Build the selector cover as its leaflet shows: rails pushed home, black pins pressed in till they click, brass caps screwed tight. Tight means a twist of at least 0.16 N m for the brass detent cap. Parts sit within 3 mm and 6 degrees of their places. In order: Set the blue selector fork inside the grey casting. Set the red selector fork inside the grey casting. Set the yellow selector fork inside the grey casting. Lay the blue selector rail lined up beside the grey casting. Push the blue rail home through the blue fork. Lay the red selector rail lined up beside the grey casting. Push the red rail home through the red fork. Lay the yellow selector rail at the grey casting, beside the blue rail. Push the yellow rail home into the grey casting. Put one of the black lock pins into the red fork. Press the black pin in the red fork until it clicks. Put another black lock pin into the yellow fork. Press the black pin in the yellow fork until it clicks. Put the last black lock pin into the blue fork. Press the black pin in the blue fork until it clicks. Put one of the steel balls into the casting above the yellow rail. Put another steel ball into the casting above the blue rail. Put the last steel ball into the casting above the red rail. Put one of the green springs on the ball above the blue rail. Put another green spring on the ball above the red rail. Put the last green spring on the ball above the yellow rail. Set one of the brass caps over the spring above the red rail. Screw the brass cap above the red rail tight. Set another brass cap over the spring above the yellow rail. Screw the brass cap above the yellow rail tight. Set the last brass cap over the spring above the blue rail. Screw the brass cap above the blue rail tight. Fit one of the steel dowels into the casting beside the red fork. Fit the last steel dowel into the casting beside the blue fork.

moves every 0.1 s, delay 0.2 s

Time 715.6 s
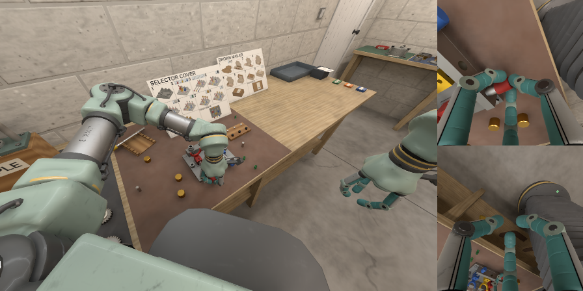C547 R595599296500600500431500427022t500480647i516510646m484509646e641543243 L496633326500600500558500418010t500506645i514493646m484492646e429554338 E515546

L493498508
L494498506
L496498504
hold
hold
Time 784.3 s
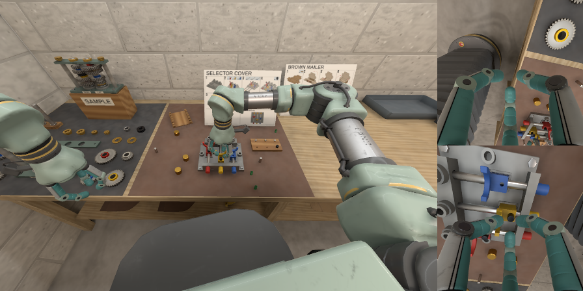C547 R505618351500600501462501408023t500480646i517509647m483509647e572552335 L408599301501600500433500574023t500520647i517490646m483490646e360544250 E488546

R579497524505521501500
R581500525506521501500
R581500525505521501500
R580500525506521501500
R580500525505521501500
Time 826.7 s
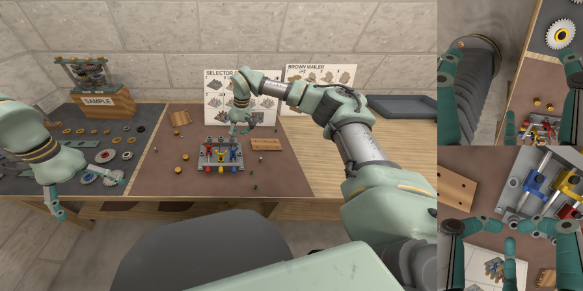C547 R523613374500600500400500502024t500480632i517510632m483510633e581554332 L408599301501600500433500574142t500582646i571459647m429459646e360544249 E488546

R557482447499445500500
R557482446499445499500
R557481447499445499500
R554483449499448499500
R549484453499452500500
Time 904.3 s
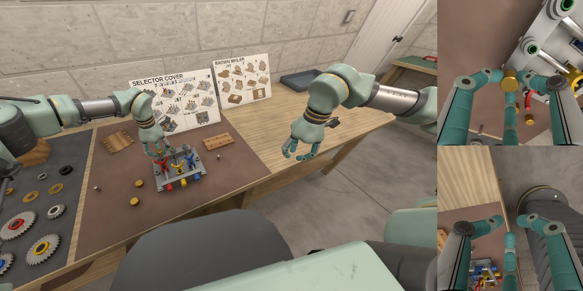C547 R565599333500600500473500404024t500480647i517510647m483510647e626545298 L435623356500600500600500494022t500519646i517490646m483491646e397545299 E488546

L499498500501577500500t500500499i499500500m500501500
L499498500500564500500t500501500i501499500m499500500
L499498499500541500500t500502500i502499500m498499500
Lt500502500i503498500m498498500
Lt500502500m498498500
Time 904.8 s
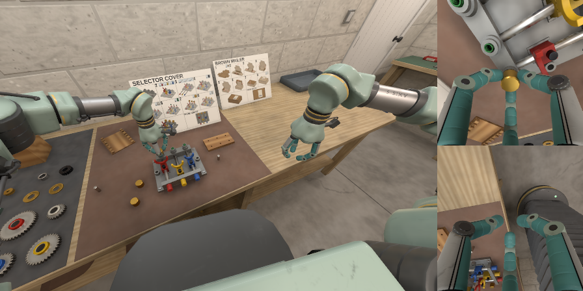C547 R565599333500600500473500404024t500480647i517510647m483510647e626545298 L435622357500600500536500407026t500521646i518489646m481491647e398542300 E488546

Li502499500
Lm498498500
L500499498500496500500t500502500i501499500m498498500
L500499498500477500500
L500499499500454500500i501499500
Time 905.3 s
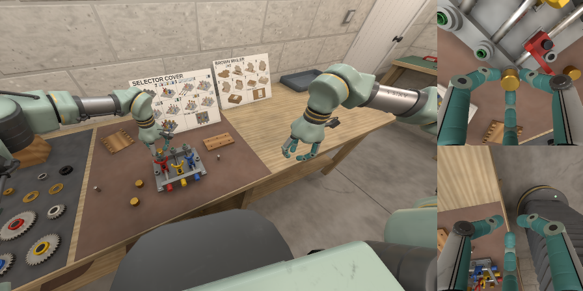C547 R565599333500600500473500404024t500480647i517510647m483510647e626545298 L435622357500600500520500402033t500524646i521488646m479488647e398542299 E488546

L500499499500435500500
L499499499500427500500t500501500
L499499498500424500500
L499499498501424500500
L499499498501423500500
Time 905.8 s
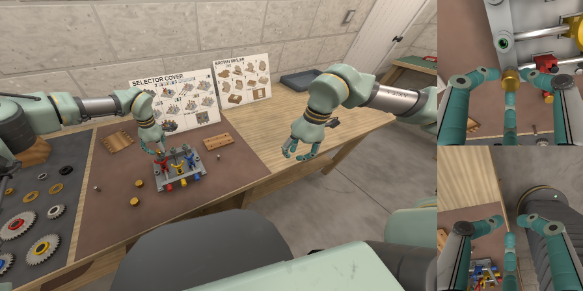C547 R565599333500600500473500404024t500480647i517510647m483510647e626545298 L435622357500600500578500437036t500526646i522487646m477487647e398543300 E488546

L499499498500424500500e498512500
L499499499500423500500
L499499499500423500500
L499499499500423500500
L500498499500424500500
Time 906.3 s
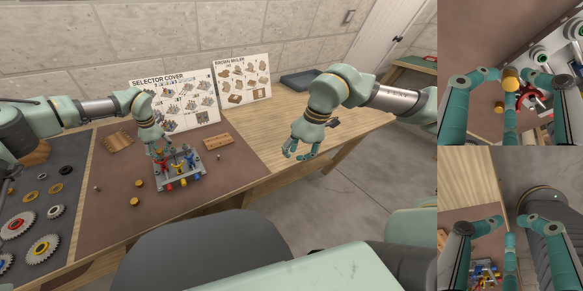C547 R565599333500600500473500404024t500480647i517510647m483510647e626545298 L435622357500600500593500538036t500527646i522487646m477487647e397546299 E488546

L500498498500424500500
L500498498500424501500
L499499498500423501500
L499499499500423501500
L499499499501423500500
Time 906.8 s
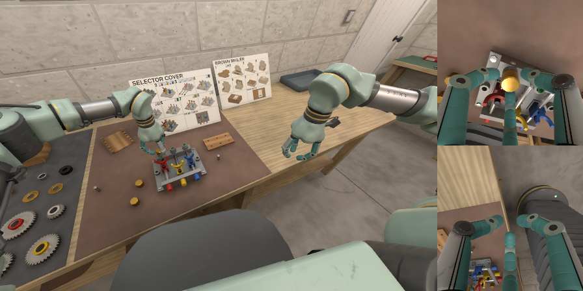C547 R565599333500600500473500404024t500480647i517510647m483510647e626545298 L435622357500600500523500597036t500527646i522487646m477487647e396549299 E488546

L500499499501424500500
L500499498500424500500
L500499498500424500500
L499499499500423500500
L499499499500423500500
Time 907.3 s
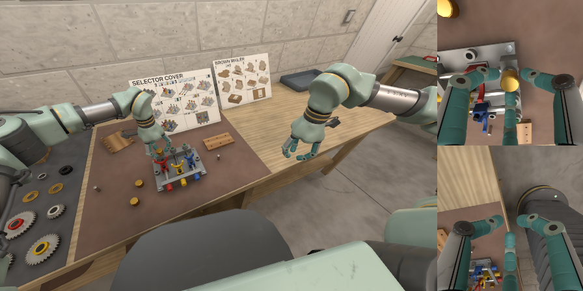C547 R565599333500600500473500404024t500480647i517510647m483510647e626545298 L435622357500600500419500559036t500527646i522487646m477487647e395553299 E488546

L499499499500423500500
L499499498500424500500t500497500i498502500m504502500
L499499498500424500500t500496500i497502500
L499499498500428500500t500496500m504502500
L499499499500447500500t500496500i497502500m504503500
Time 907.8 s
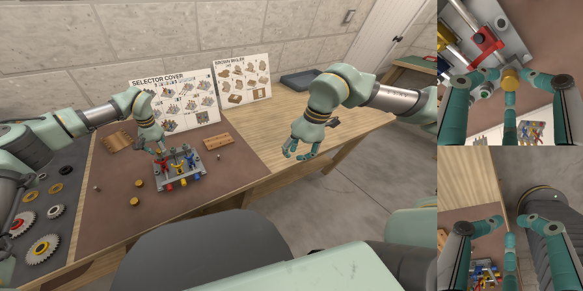C547 R565599333500600500473500404024t500480647i517510647m483510647e626545298 L435622357500600500409500458033t500525646i522487646m479488647e395558298 E488546

L499499499500470500500t500496500i497502500m504503500
Lt500496501i497502501m501500500
Lt500496499i494503498m507504497
Lt500487493i482509490m518511489
Lt500483490i477512486m523514485
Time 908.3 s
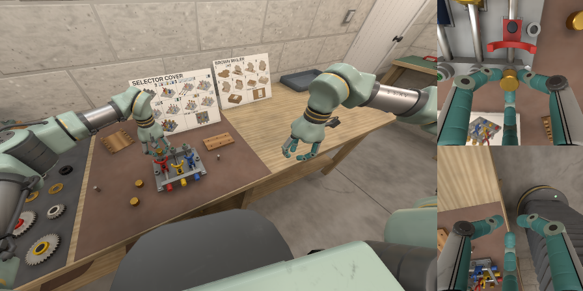C547 R565599333500600500473500404024t500480647i517510647m483510647e626545298 L435622357500600500446500416026t500521647i519489647m482489647e395561298 E488546

L500499499500513500500
L500498498500535500500t500484492i479511487m521513487
L500498498500557500500
L500498498500570500500i480512488
L499498499500575500500i480513488m523511487
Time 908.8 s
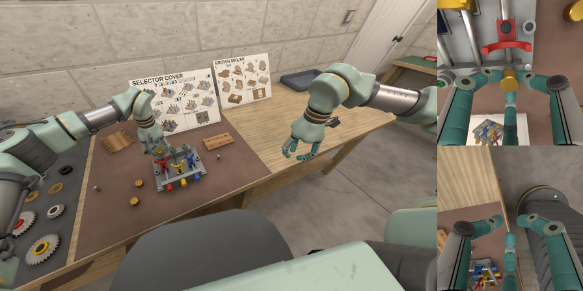C547 R565599333500600500473500404024t500480647i517510647m483510647e626545298 L435622357500600500431500428023t500519646i517489646m483491646e395561298 E488546

L499498499500576499500t500483492i480514487m524511486
L499498498500576499500
L499498498500576499500t500482491i478514486m525512485
L499498498500576500500t500481490i476514485m526513484
L499498498500577500500t500480489i475515483m527514482
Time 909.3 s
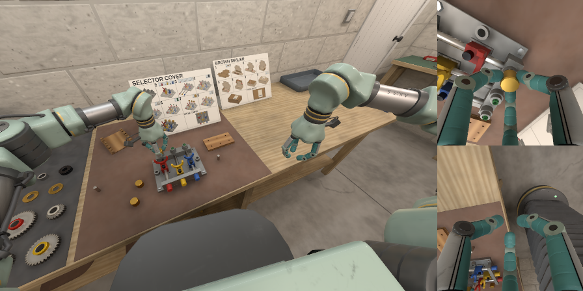C547 R565599333500600500473500404024t500480647i517510647m483510647e626545298 L435622357500600499401500512023t500519646i517490646m483491646e395555298 E488546

L499498498500577500500t500478487i473517480m530515479
L499498498500577499500i472517480m531515479
L499498498500576499500
L499498498500576499500t500478488
L499498499501577500500
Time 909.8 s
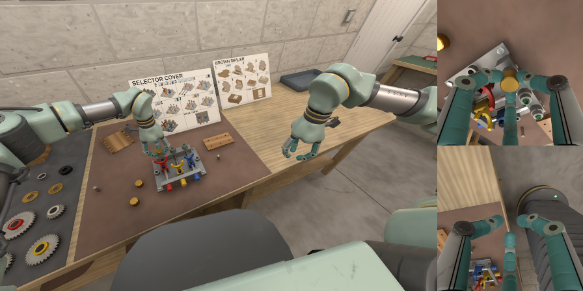C547 R565599333500600500473500404024t500480647i517510647m483510647e626545298 L435622356500600499472501596022t500519645i517490645m483491646e396551299 E488546

L499498499501577500500
L499498499501577500500
L498498499500576500500
L498498499500577500500
L498498499500577500500
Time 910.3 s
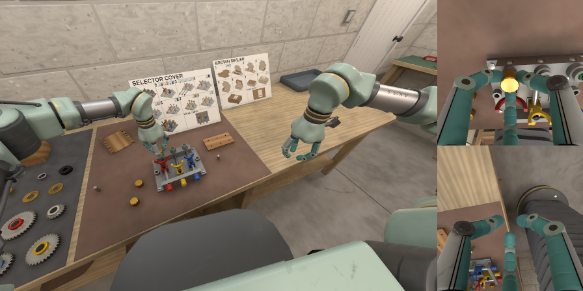C547 R565599333500600500473500404024t500480647i517510647m483510647e626545298 L435623357500600500570500571022t500519645i517490645m483491646e396547299 E488546

L498498499500577500500
L498498499500576500500i473518480m531514479
L499498499500576499500
L499498500500576499500
L499498500500577499500t500488495i485509492m517508492
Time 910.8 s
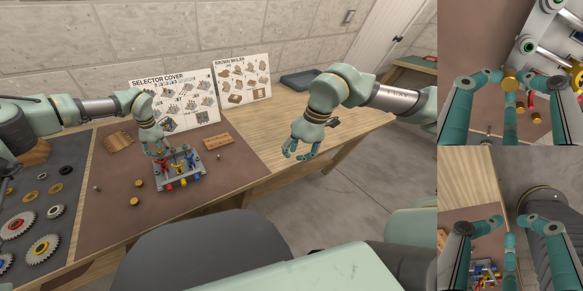C547 R565599333500600500473500404024t500480647i517510647m483510647e626545298 L435623356500600500596500473022t500519645i517490645m484491646e397544299 E488546

L499498500501577500500t500501500i499499500m500501500
L499498500501564500500t500501500i501499500m499499500
L500498499500542500500t500502500i502498500m498498500
Lt500502499i503498499m498497499
Li502499500
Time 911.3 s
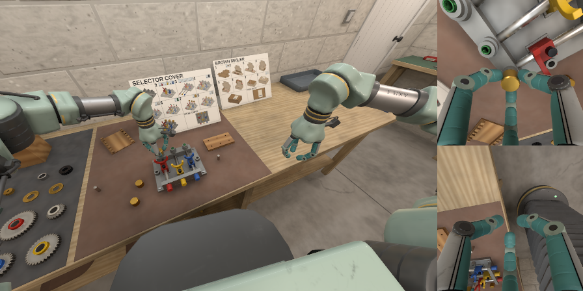C547 R565599333500600500473500404024t500480647i517510647m483510647e626545298 L435622357500600500536500407026t500522646i518489646m482491647e398542300 E488546

hold
L499499498t500501500m497499500
L499499498500496500500t500502501i501499501m497499501
L499499498501476500500i502499501m498499501
L499499499501453500500t500502501
L499499499501435500500
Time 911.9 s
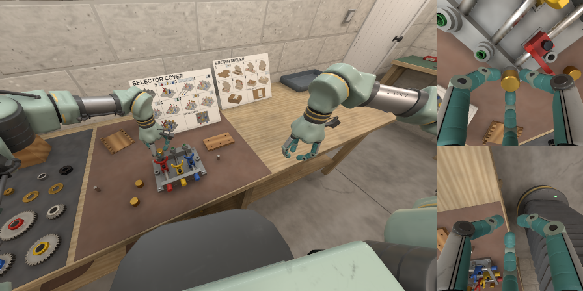C547 R565599333500600500473500404024t500480647i517510647m483510647e626545298 L435622357500600500520500402033t500524646i521487646m478488646e399542300 E488546

L500499498500427500500m500499500
L499499498500424500500
L500499499500423500500
L499499499500423500500
L499499498500423500500
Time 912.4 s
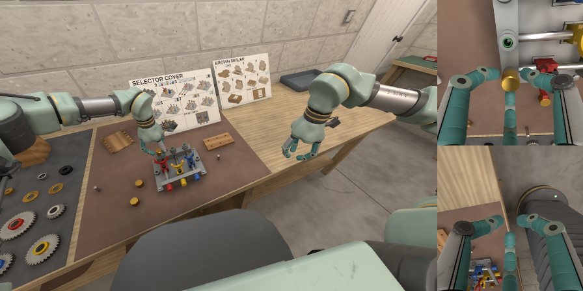C547 R565599333500600500473500404024t500480647i517510647m483510647e626545298 L435622357500600500584500446036t500526646i523487647m477487647e398543299 E488546

L499499498501424500500
L499499498501423500500e498513501
L499499499500423500500
L500499499500423500500
L500499499500424500500
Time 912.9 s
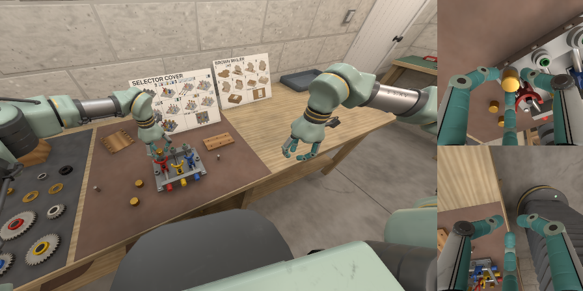C547 R565599333500600500473500404024t500480647i517510647m483510647e626545298 L435622357500600500588500547036t500526646i523487647m477487647e397546299 E488546

L500499498500424500500
L499499498500424500500
L499498498500423500500
L499499499500423501500
L500499499500423501500
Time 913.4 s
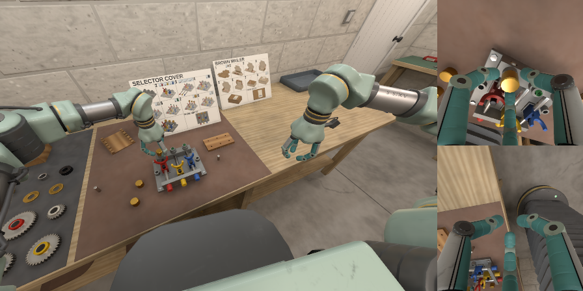C547 R565599333500600500473500404024t500480647i517510647m483510647e626546298 L435623357500600500501500600036t500526646i523487647m477487647e396551299 E488546

L500499499500423500500
L500499498500423500500
L499499498500423500500
L499498499500424500500
L499499499500424500500
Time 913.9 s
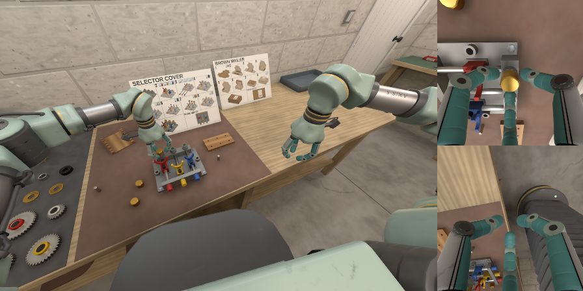C547 R565599333500600500473500404024t500480647i517510647m483510647e626546298 L435623357500600500413500549036t500526646i523487647m477487647e395555299 E488546

L499499499500424500500t500496500i496502500m504502500
L499499498500423500500t500495500i496503500m504503500
L499499498500427500500i495503500m504503500
L499499498500447500500t500495500i495503500m504503500
L499499499500470500500t500495500i498501500m505503500
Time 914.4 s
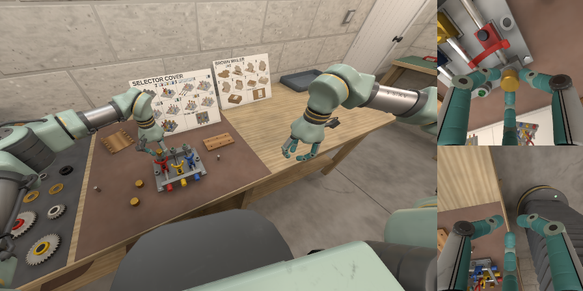C547 R565599333500600500473500404024t500480647i517510647m483510647e626546298 L435623357500600500414500448031t500523646i520488647m480488647e395560298 E488546

Lt500496498i494503497m506503497
Lt500487494i481510490m517510490
L500499499t500479488i470516480m527516481
Lt500476486i467517477m529518478
L500498498500512500500m528517479
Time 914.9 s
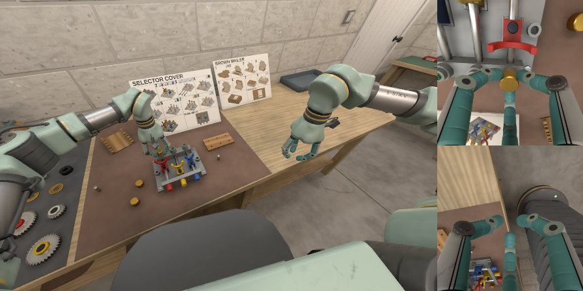C547 R565599333500600500473500404024t500480647i517510647m483510647e626546298 L435623357500600500447500415024t500520646i519491647m483490646e395562298 E488546

L500498499501534500500t500479489i471514481m526515483
L500498499501555500500t500484492i476511486m521512487
L500498499501567500500i477512486m522511487
L499498499500571500500i478513486m522510487
L499498499500572500500
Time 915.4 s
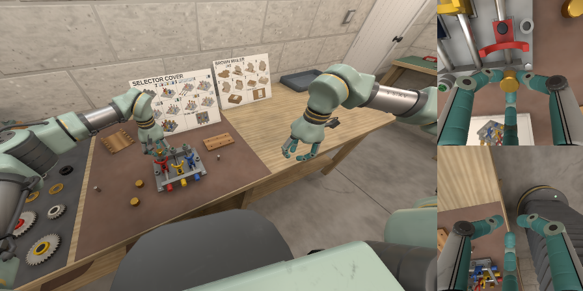C547 R565599333500600500473500404024t500480647i517510647m483510647e626546298 L435623357500600500426500433022t500519646i517490646m483492646e395561298 E488546

L499498498500573500500
L500498498500573500500m523510487
L499498498500573500500
L499498498500573500500
L499498498500573499500
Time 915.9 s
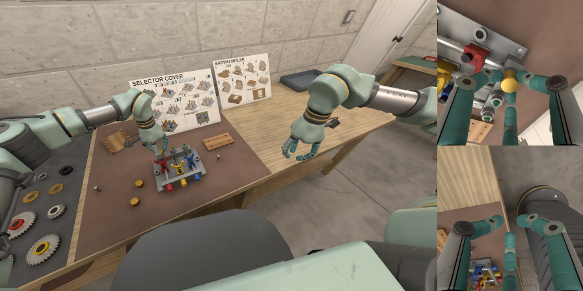C547 R565599333500600500473500404024t500480647i517510647m483510647e626546298 L435623357500600500403500526023t500519646i517490646m482491646e395556298 E488546

L499498498500573499500t500483491i477514485m525511485
L499498498500573500500t500481490i474516483m527512483
L499498498500573500500t500478488i471517480m530514480
L499498498500566500500t500477487i470518478m531514478
L498498498500553500500
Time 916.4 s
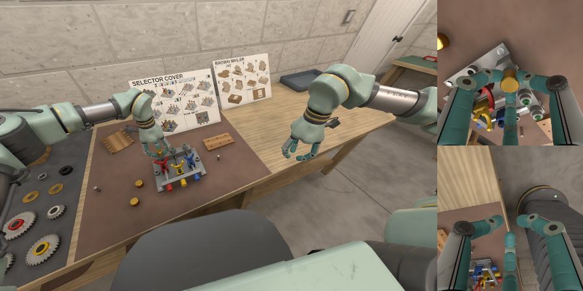C547 R565599333500600500473500404024t500480647i517510647m483510647e626546298 L435623356500600500471501596023t500519646i517490646m483491646e395551299 E488546

L498498498500540500500m531514479
L498498498501532500500
L498498498500529500500
L498497498500528500500
L498498498500528500500
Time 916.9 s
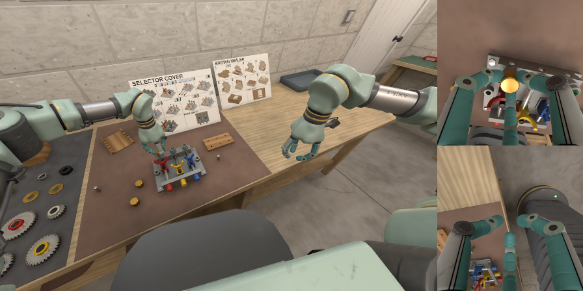C547 R565599333500600500473500404024t500480647i517510647m483510647e626545298 L435623356500600500542500591022t500519646i517490646m483491646e396549299 E488546

L498498498500528500500
L498497498500528500500
L498497498500528500500
L498497499500528500500
L498497499500528500500
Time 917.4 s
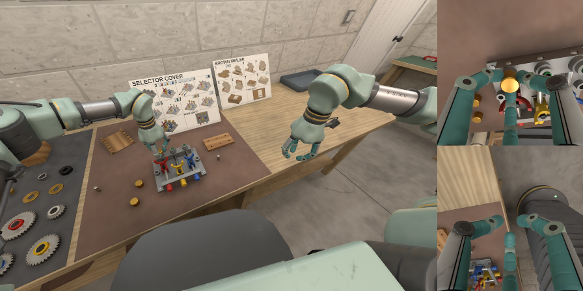C547 R565599333500600500473500404024t500480647i517510647m483510647e626545298 L435623356500600500574500567022t500519646i517490646m483491646e396547299 E488546

L498497499500528500500m532513479
L498497499500527500500
L498497499500527499500
L497497499500528499500
L497497499501528500500
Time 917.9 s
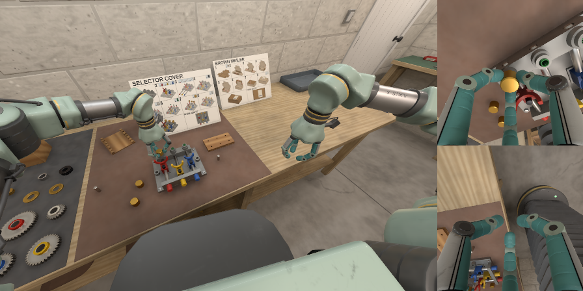C547 R565599333500600500473500404024t500480647i517510647m483510647e626545298 L435623356500600499594500534022t500519646i517491646m483491646e397546299 E488546

L497497499501528500500
L498497499501528500500
L498497499500528500500
L498497499500528500500
L498497499500528500500
